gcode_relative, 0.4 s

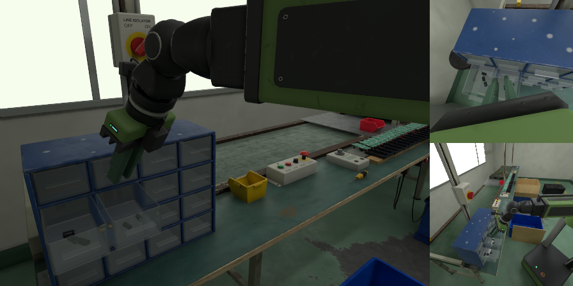R 649 -330 277, 50 -19 -85, -36 -93 0, 16. Camera 401 89 493, 16 -93 -33, -99 -17 0

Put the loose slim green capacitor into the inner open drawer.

G91 G1 X0.7 Y0.0 Z37.5 A0.3 B0.9 C0.0 S16.1
